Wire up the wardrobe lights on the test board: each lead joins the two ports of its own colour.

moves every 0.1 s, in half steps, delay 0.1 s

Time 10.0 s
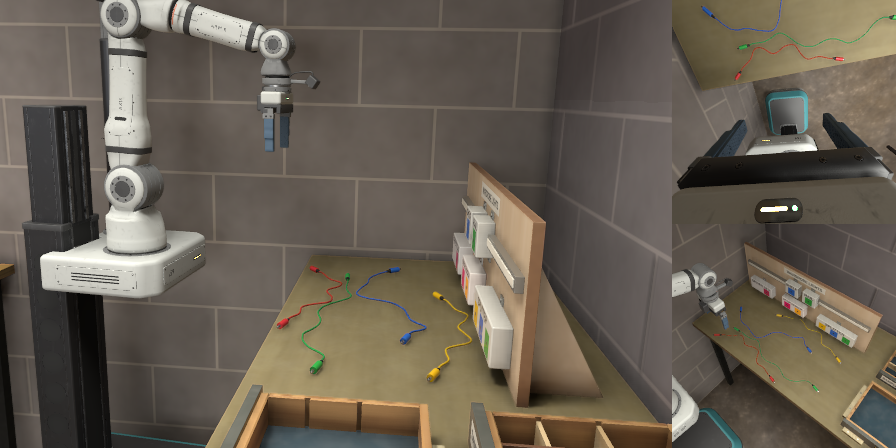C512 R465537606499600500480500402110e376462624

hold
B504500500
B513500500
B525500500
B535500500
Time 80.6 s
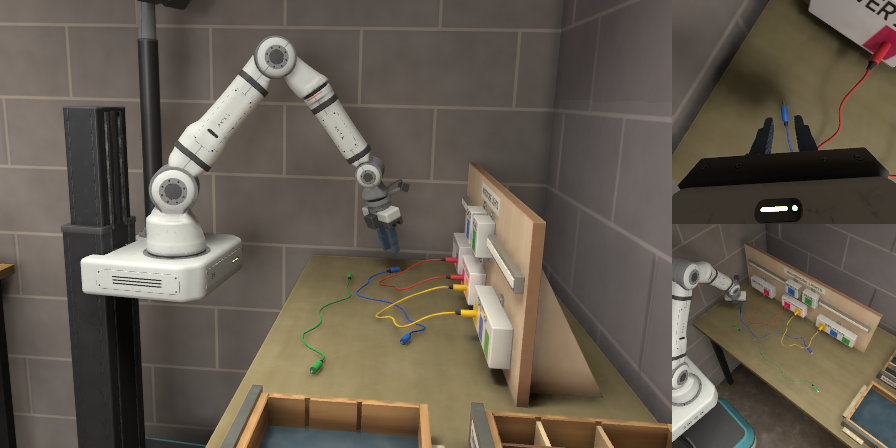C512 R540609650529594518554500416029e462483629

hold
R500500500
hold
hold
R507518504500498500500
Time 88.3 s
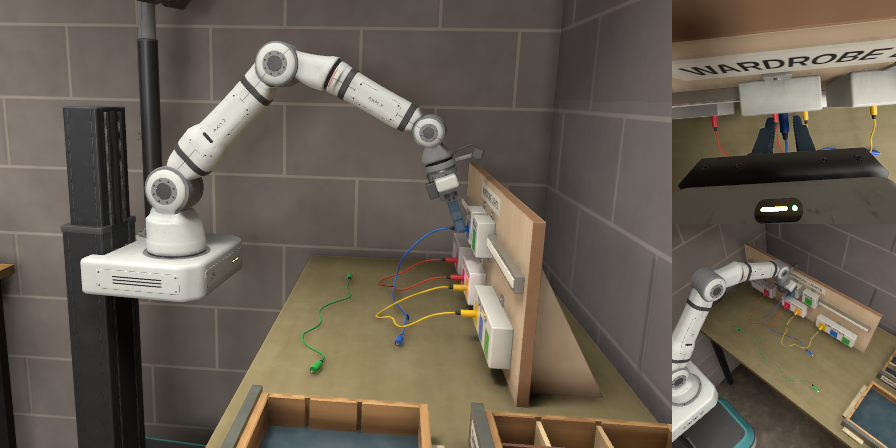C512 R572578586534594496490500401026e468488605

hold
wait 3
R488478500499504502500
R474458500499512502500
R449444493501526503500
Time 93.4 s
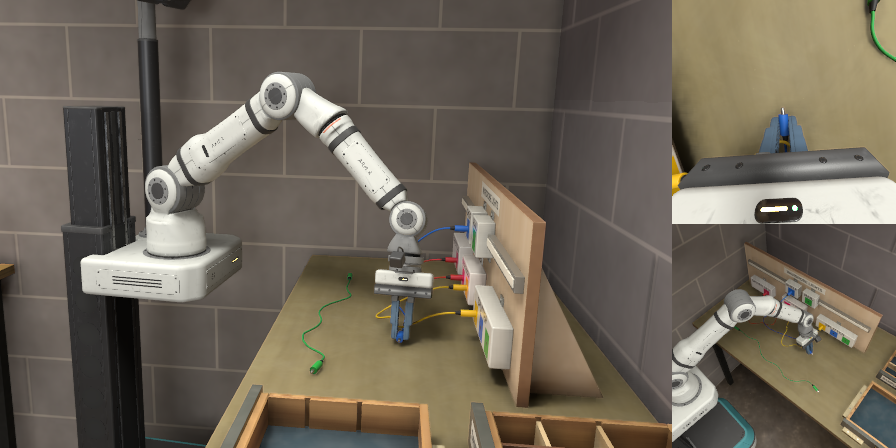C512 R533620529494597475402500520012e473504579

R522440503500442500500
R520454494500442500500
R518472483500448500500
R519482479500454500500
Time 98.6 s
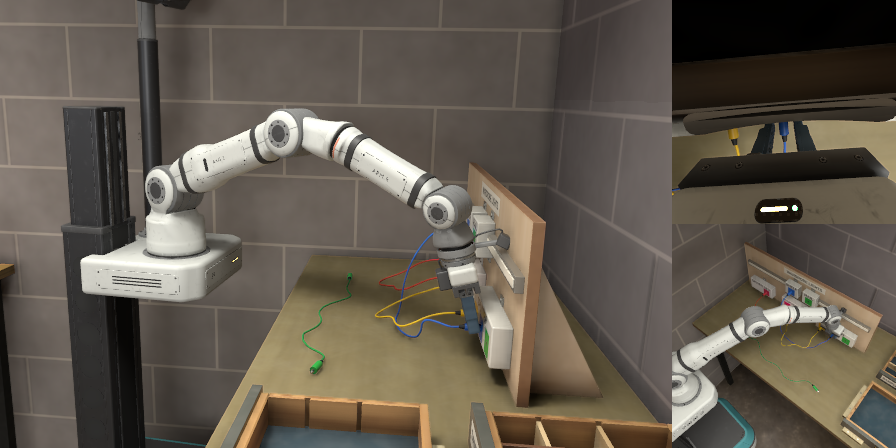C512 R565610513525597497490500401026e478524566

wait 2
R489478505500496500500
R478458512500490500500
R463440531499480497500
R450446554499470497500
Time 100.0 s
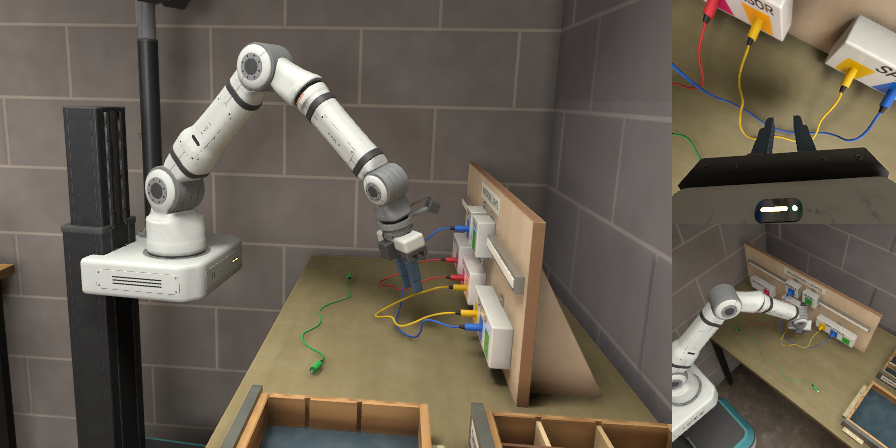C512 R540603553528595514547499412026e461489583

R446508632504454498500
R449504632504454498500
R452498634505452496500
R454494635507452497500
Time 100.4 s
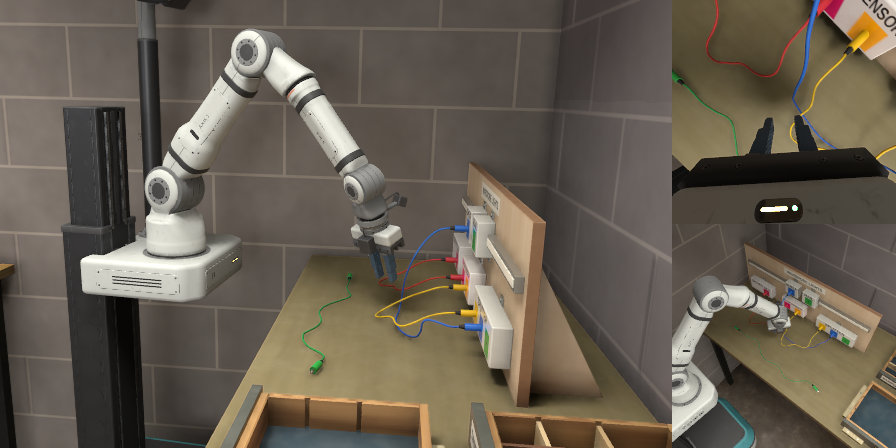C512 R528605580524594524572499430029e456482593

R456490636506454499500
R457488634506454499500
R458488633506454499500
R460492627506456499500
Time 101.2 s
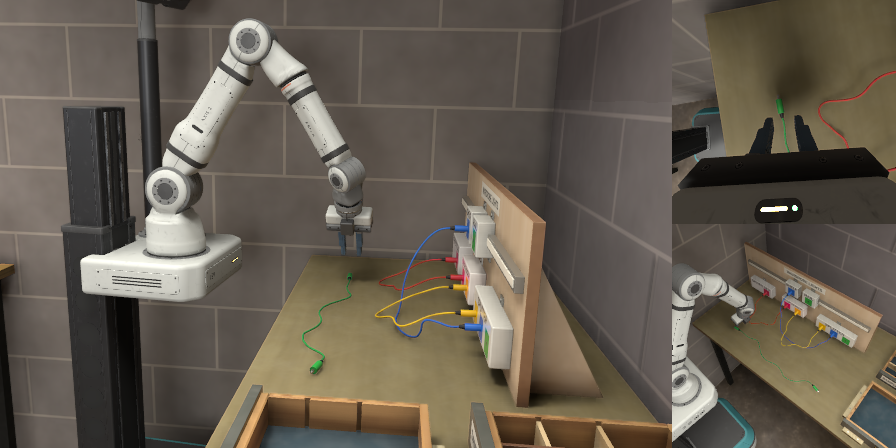C512 R511605629507591540599500484029e452476612

R497526508503492499500
hold
hold
hold
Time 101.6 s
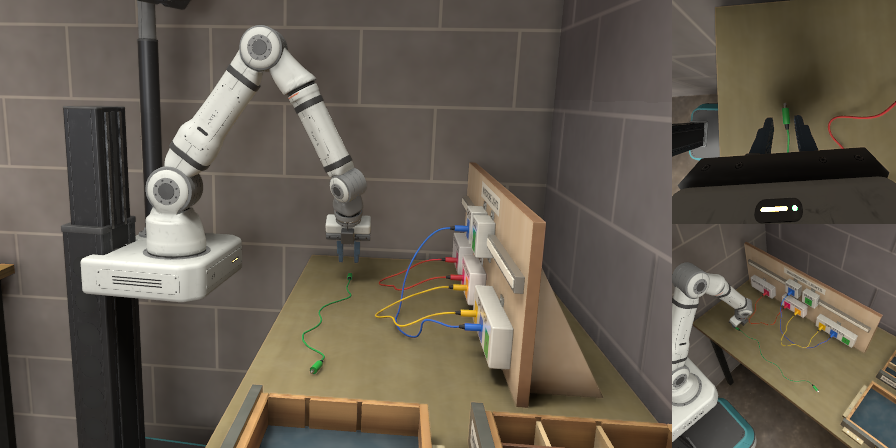C512 R510610632504591542600500492029e457479613

hold
R503518509
R505538515500498500500
R505554515
R503554509500498500500
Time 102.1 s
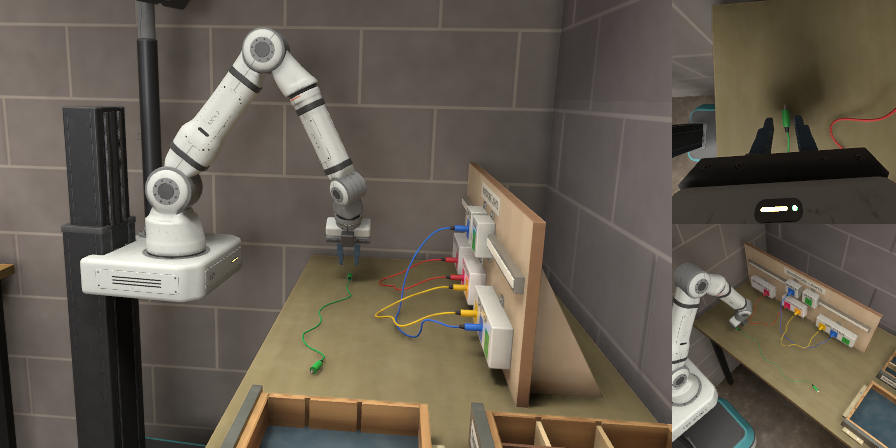C512 R510614633503591542600500492029e460481613

R499544504
R501530503
R500514500
hold
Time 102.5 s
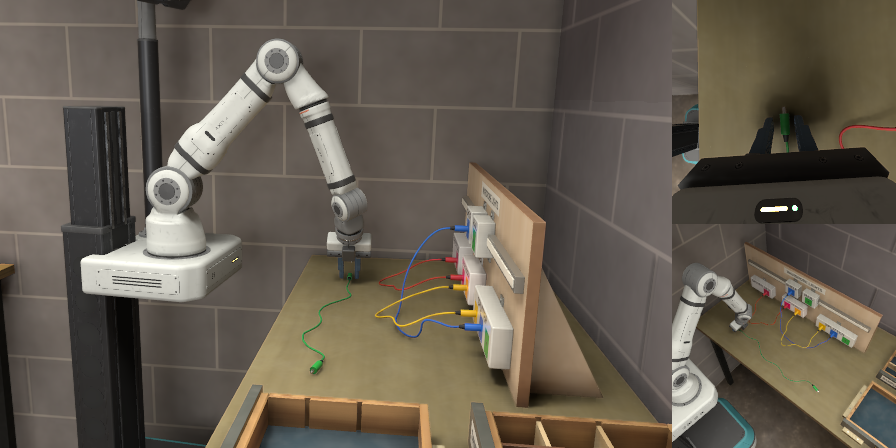C512 R511623635503591542600500493029e467486613

hold
R500502500500500500471
R500500500
hold
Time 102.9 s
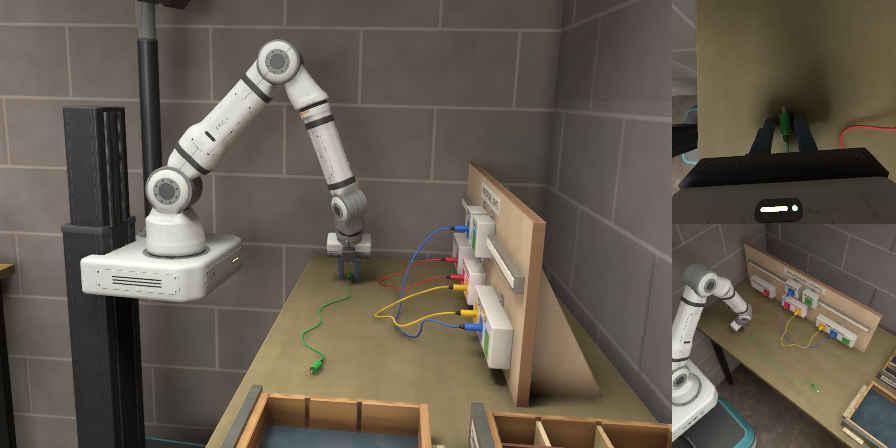C512 R510623635503591542600500493028e467486613

hold
hold
hold
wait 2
R501476498500506500500
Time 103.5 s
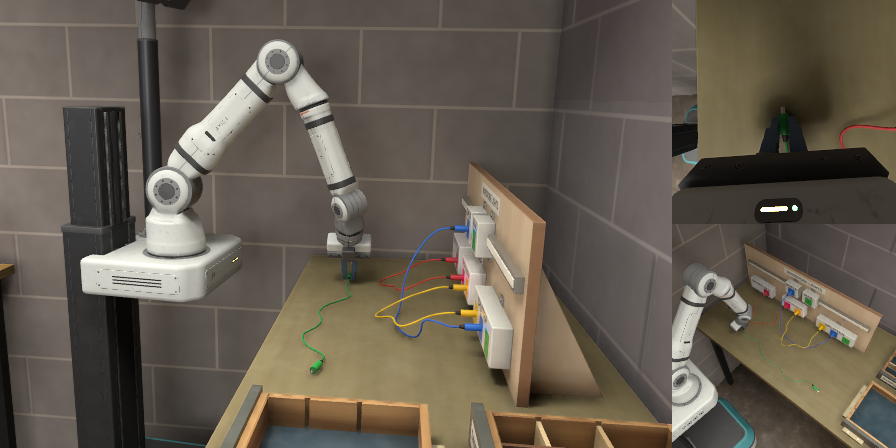C512 R511623635503591542600500493012e467486613

R506450494500512500500
R516424479500524500500
R530416462500534500500
R548418438500546500500
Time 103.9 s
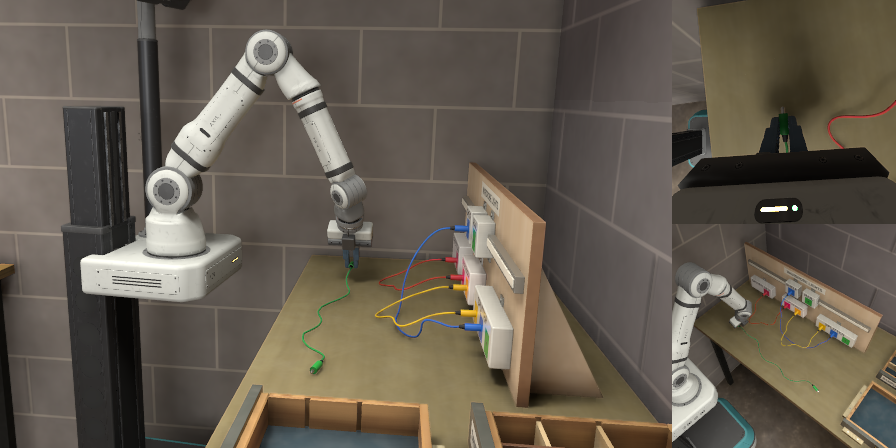C512 R513612632508591541598500481012e461481613

R562424421500554500500
R572432406500562500500
R574436398500564500500
R574440391500566500500
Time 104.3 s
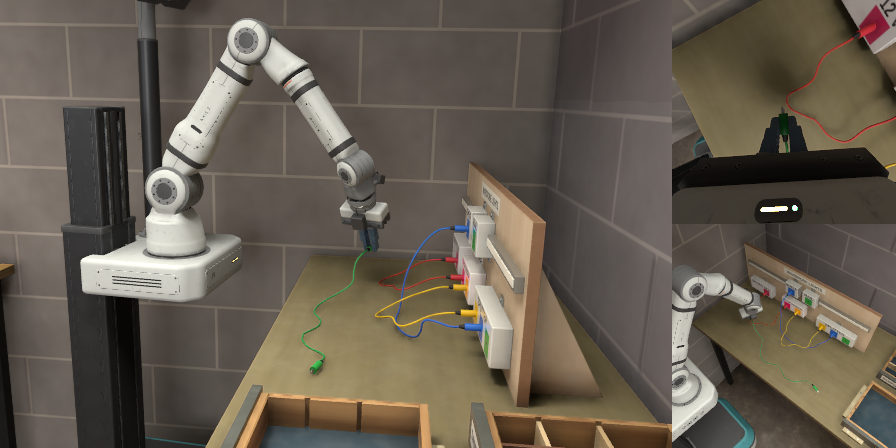C512 R526597616523591536584500446012e451475609

R572440387500566500500
R570442386500566500500
R566444385498564499500
R563446383498564499500
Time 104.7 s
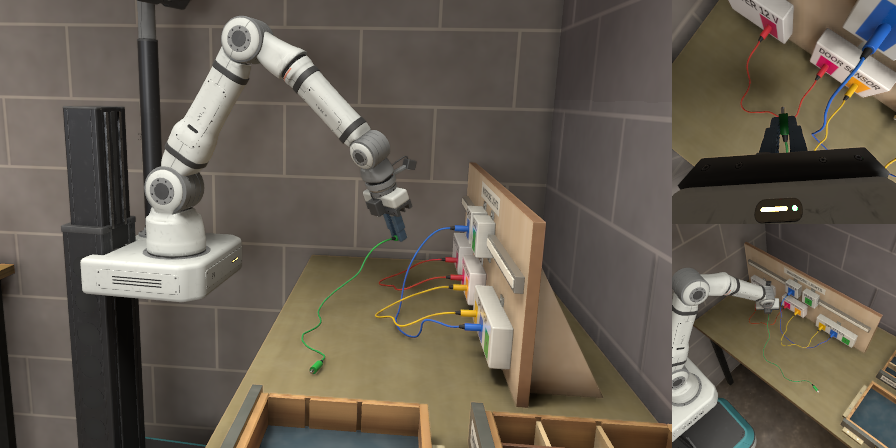C512 R541585594536591522552501415012e449475604

R558448383500564500500
R555456390501560498500
R552468403500552500500
R547486421498542499500
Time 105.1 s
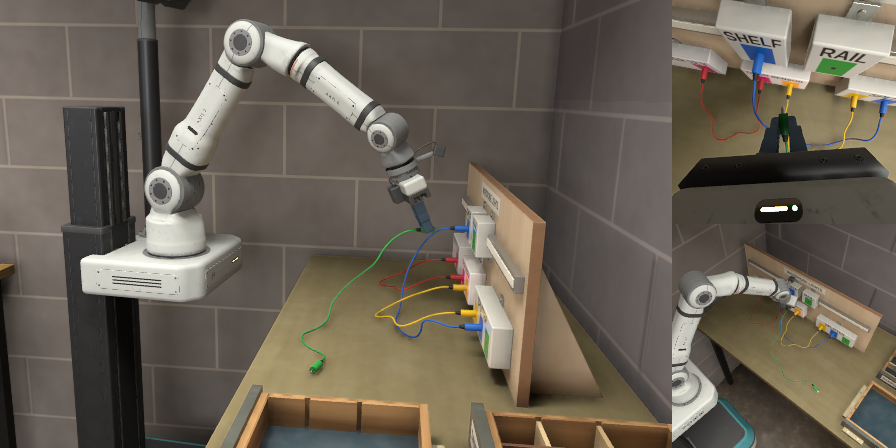C512 R553576572542591506513500401012e452477599

R544502438498534499500
R536516457500524500500
R529520471500514500500
R516516487500506500500
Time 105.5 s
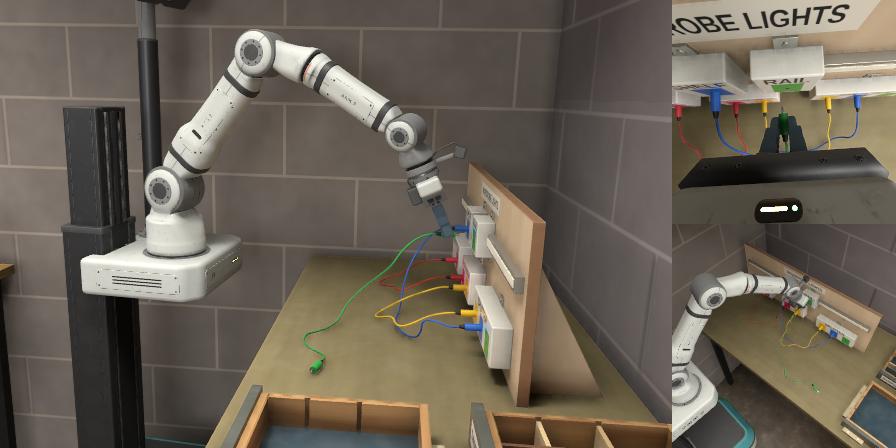C512 R561577560541591496491500400012e458483595

R505506496
hold
hold
hold
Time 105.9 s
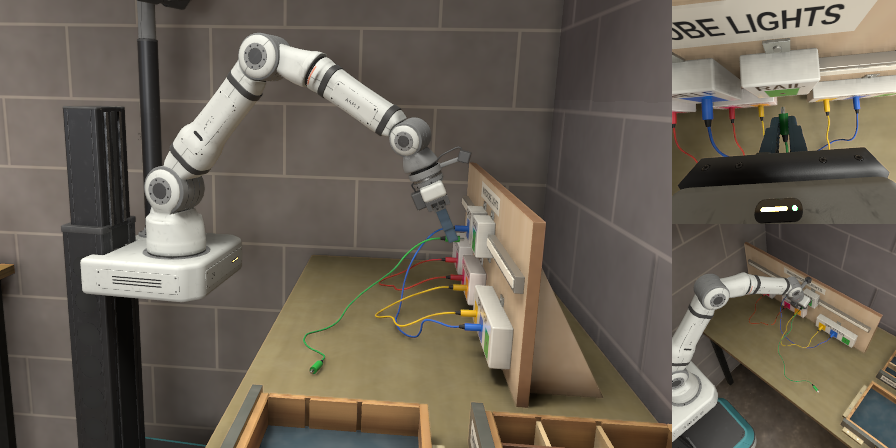C512 R563578559542591496490500401012e460485594

R508500498
R519500496
R522502495
R521502497
R516498498
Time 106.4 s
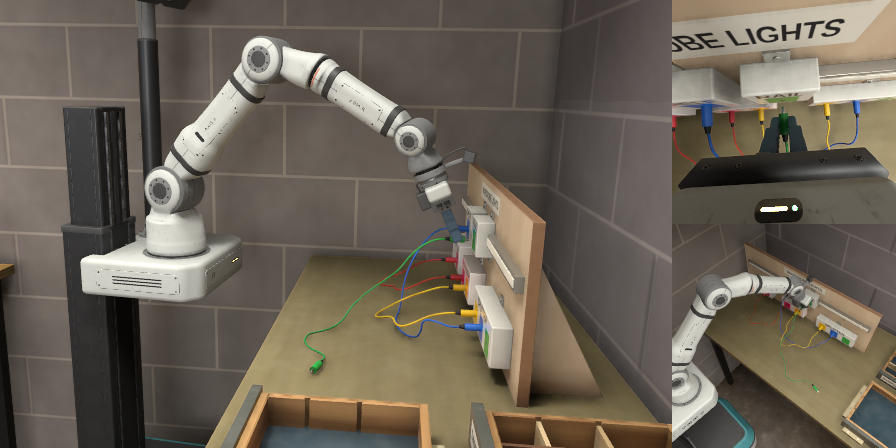C512 R565579558541591496490500401012e463486593

R514498497
R514500497
R514500497
R513500499
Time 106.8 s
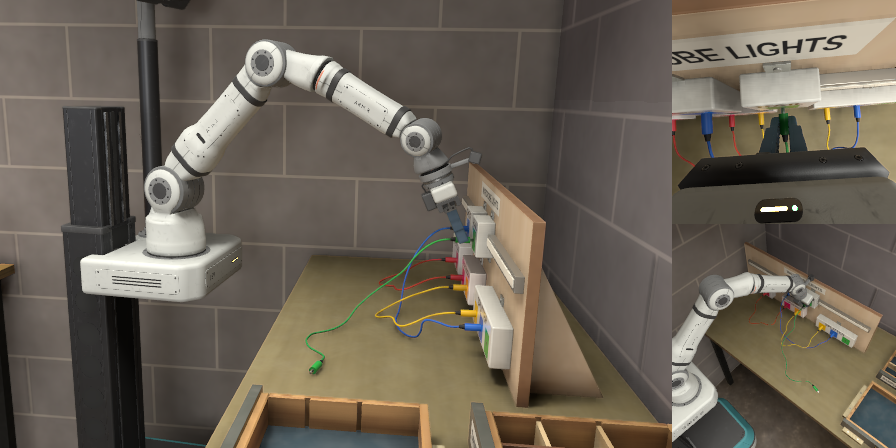C512 R568578558541591496490500401012e465488593

hold
hold
R520500499499500494500
R529500495
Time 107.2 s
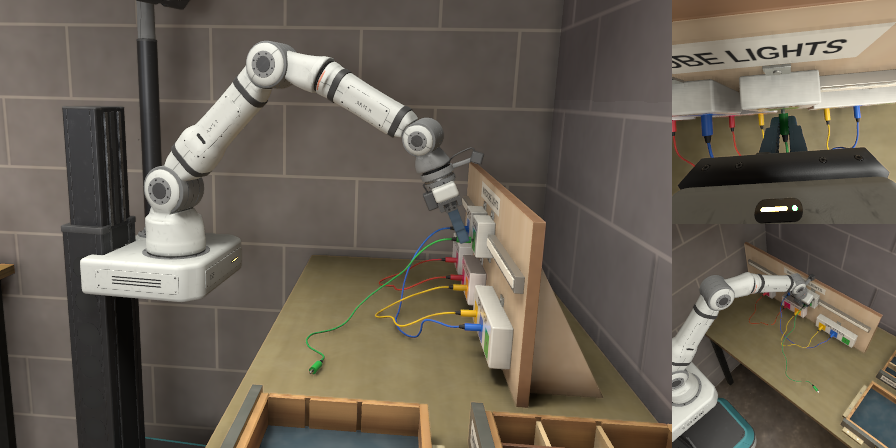C512 R568578558541591496490500401012e465489593

R538498496498500492500
R544498495
R544498495
hold
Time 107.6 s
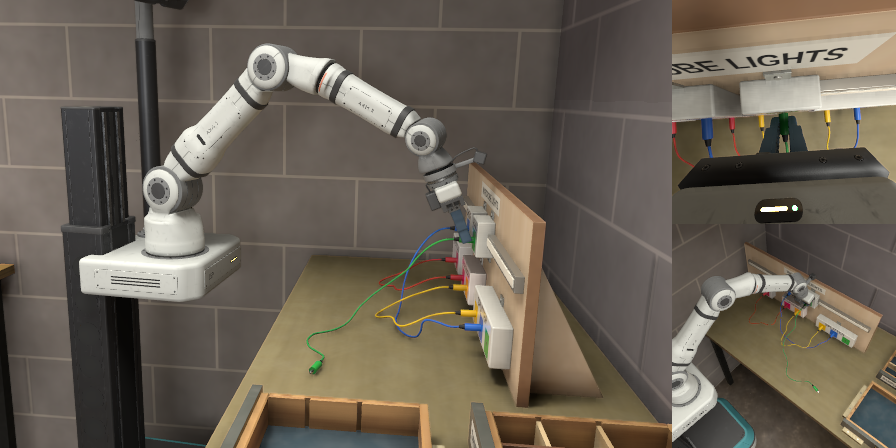C512 R570578558540592496490500401012e467490593

hold
R526498498
R516498498498500492500
R506498499499500494500
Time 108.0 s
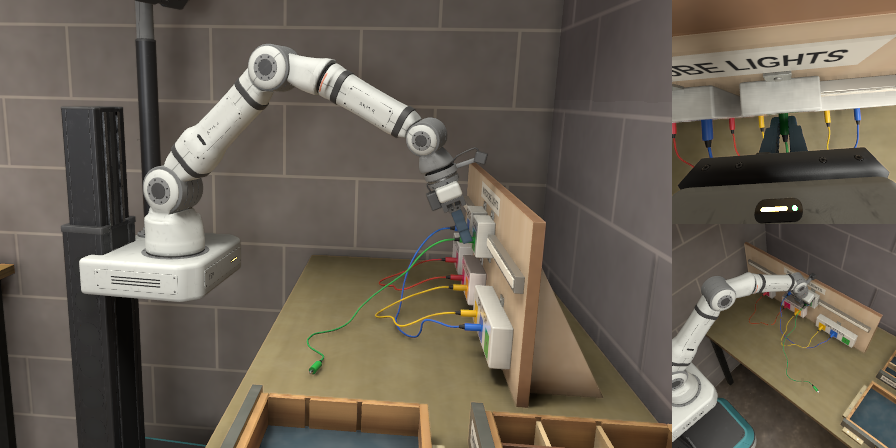C512 R570578558540591496490500401012e467491593

R497498501499500497500
hold
hold
R497498501500500500514
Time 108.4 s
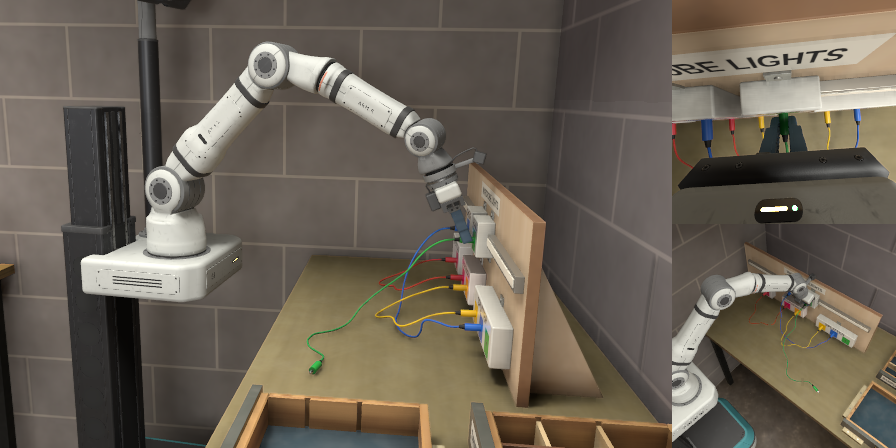C512 R570578558541591496490500401012e466489593

R500498500
hold
hold
hold
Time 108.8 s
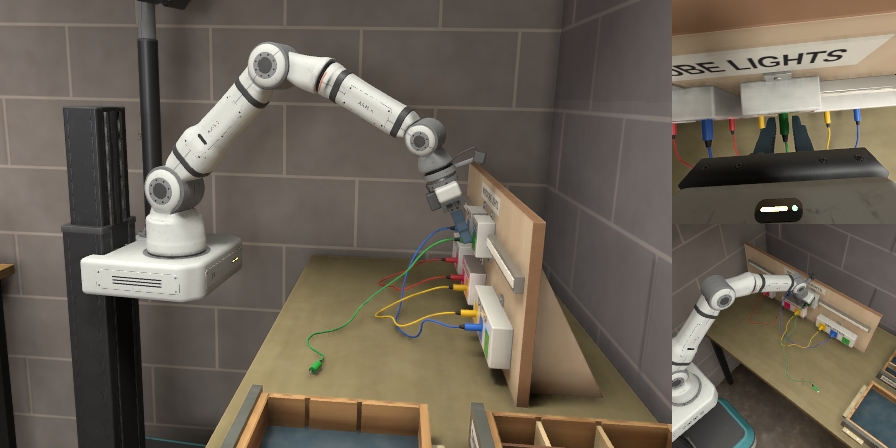C512 R570578558541591496490500401026e466489593

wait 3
R488480500500502500500
R475460498500508500500
R451446484501520498500
R431456471500534500500
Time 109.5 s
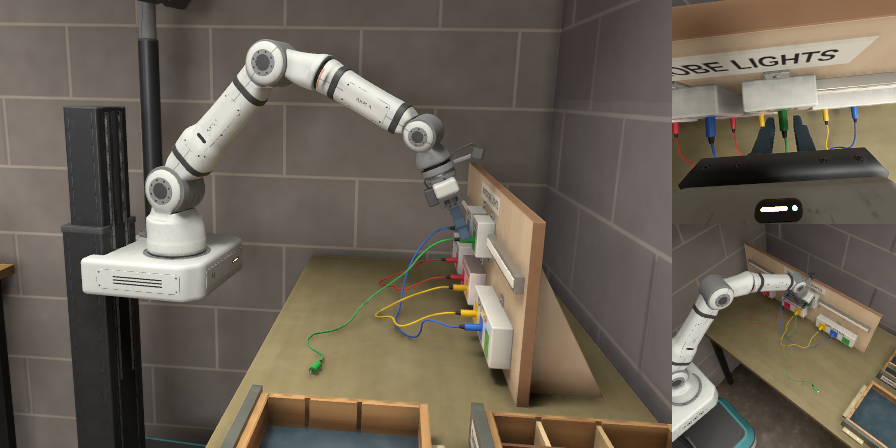C512 R568575558541591495487500401026e463487594

R414482453500548500500
R405508440500558500500
R402528431500562500500
R403536429500562500503
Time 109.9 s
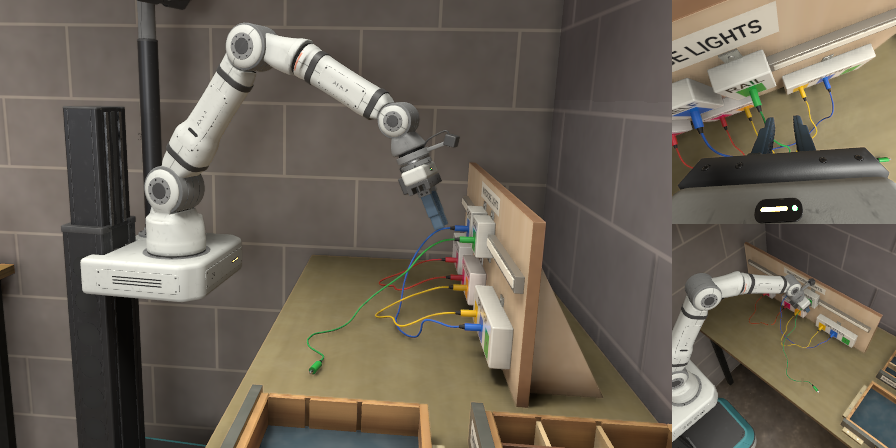C512 R552570549538591483459500409026e452479595

R405540430500562500500
R405542430500564500500
R406544428500564500500
R407544427501564503500
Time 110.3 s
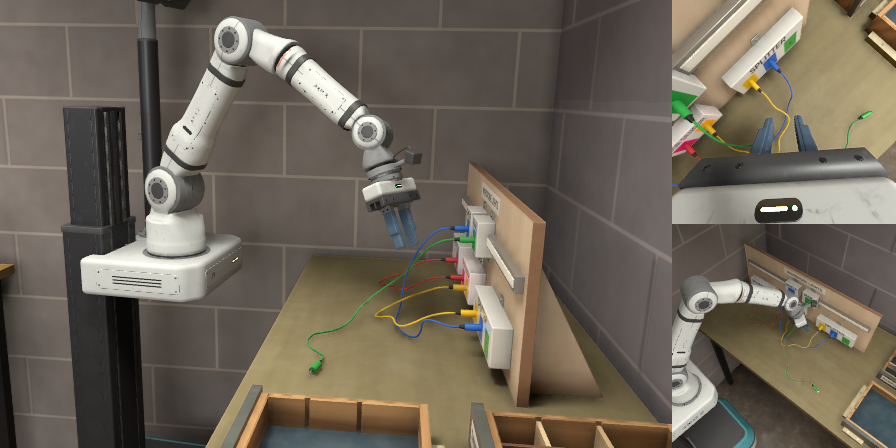C512 R533578534528591468424501435029e447476593

R410546426501562503500
R413546426500564500500
R414548424500564500500
R415548425500562500500
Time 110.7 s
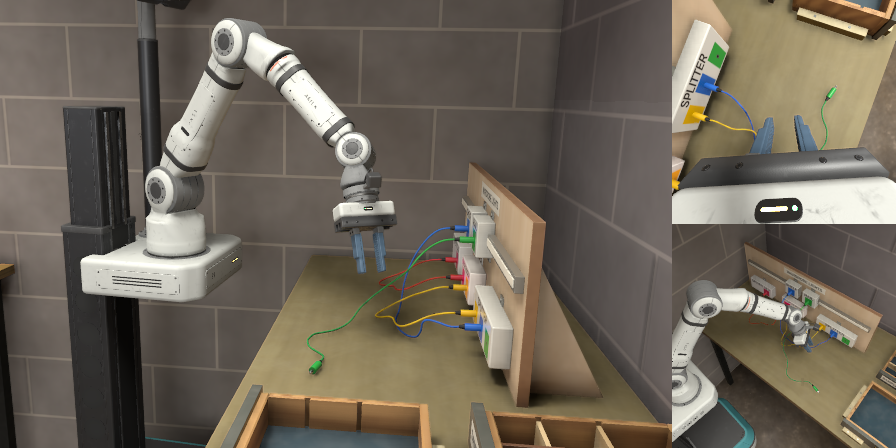C512 R515587519511591460404500473029e447478587

R420552426500560500500
R425556432500558500500
R439560443499550502500
R454562458499540502500
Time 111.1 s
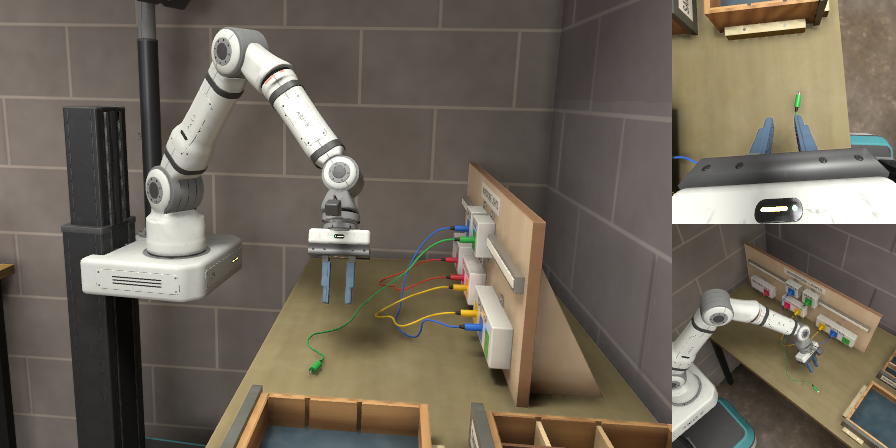C512 R499597504494591459401500514029e449484576

R473556475497524501500
R484544487500514500500
R495524497
R500508500
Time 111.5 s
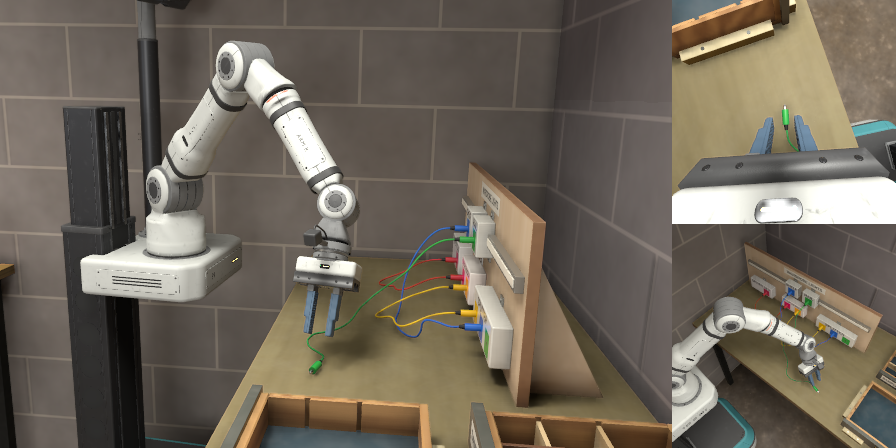C512 R493609498485591460406500534029e453491569

hold
hold
R500500500
R498510496
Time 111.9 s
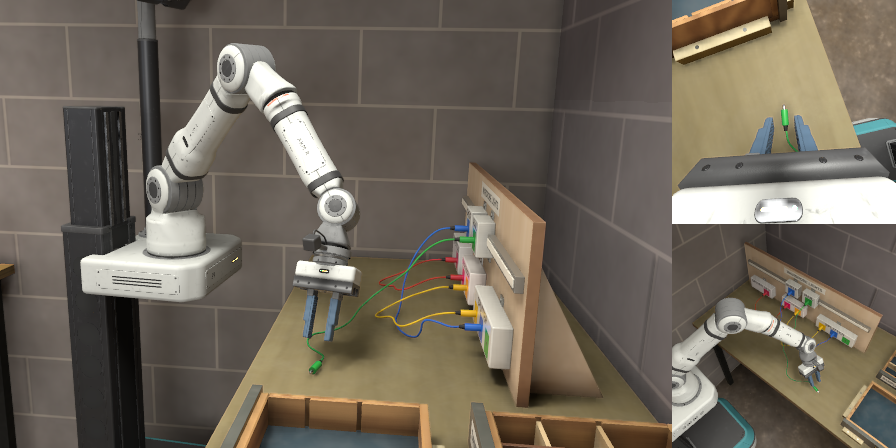C512 R493610498485591461406500535029e453492568

R494528491
R493546488
R497554491
R498550496498502499500
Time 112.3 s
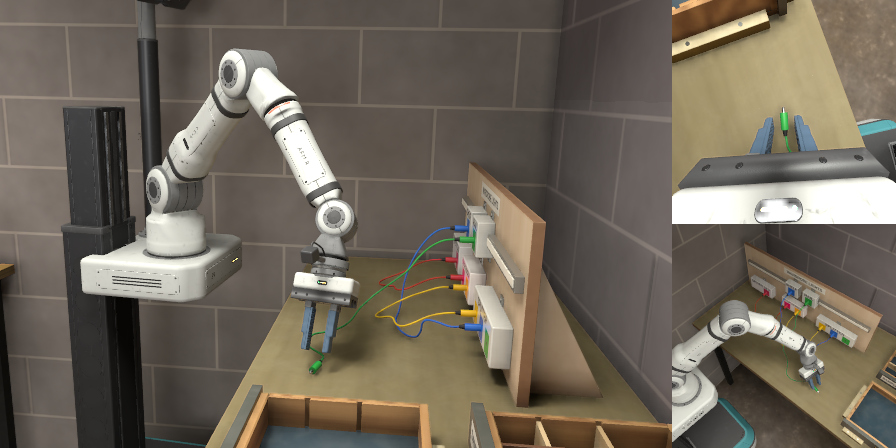C512 R492616496485591461406500535029e454495566

R499538497
R500522500
R500508500
hold
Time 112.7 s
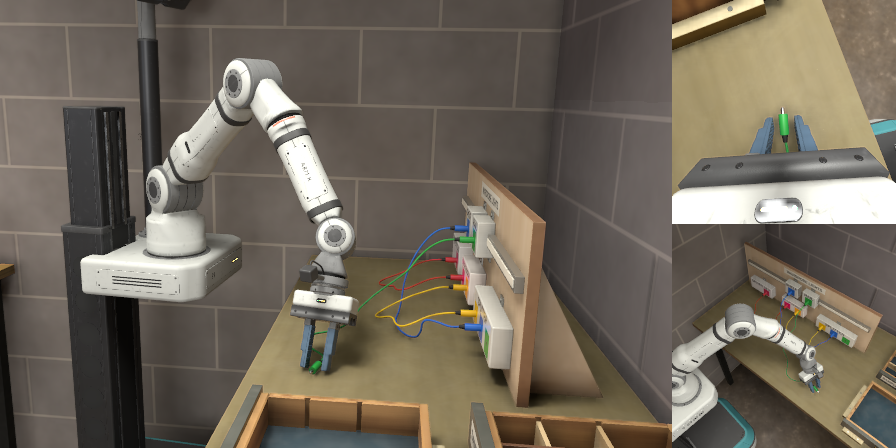C512 R492623496485590460406500535029e457499563

hold
R499500502502500501471
R500498500
R500498500
hold
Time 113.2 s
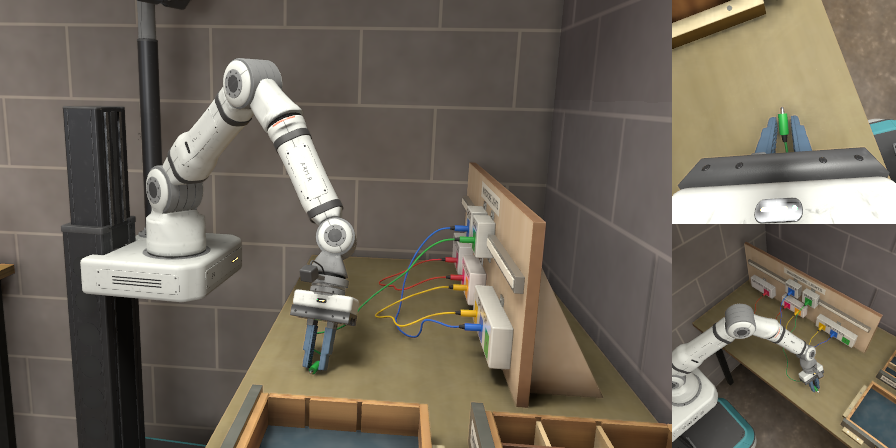C512 R492623496485591461406500535015e457500563

hold
hold
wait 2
R503480499498492499500
R506458499498482499500
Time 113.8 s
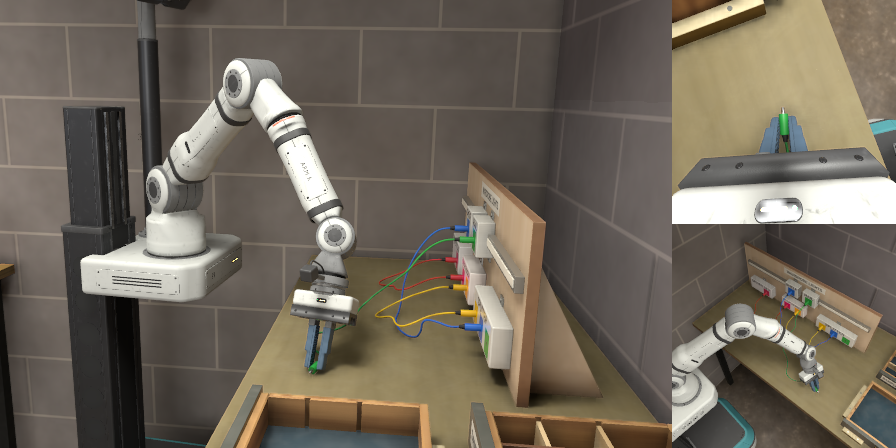C512 R492623496485591461406500535012e457499563

R517438492500466500500
R529432485500454500500
R543444478500448500500
R548462479500450500500
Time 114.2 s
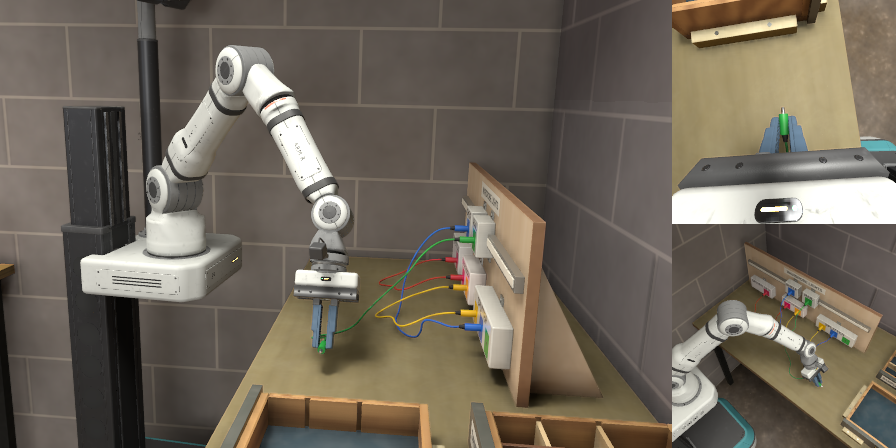C512 R496611494496591458401500511012e453493566

R548482479500458500500
R546490480500462500500
R557492483500456500500
R569492486500446500500
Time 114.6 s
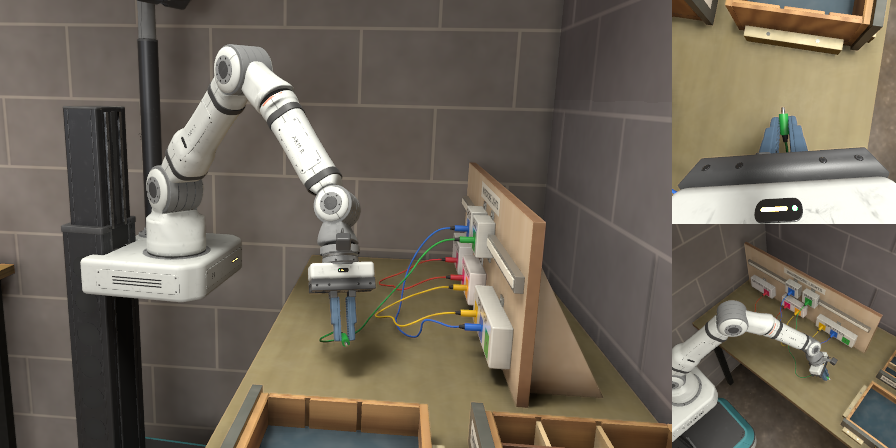C512 R506607490508591459402500481012e452493566

R579490490498440499500
R583492495498438499500
R585490501498436499500
R585490506499436502500
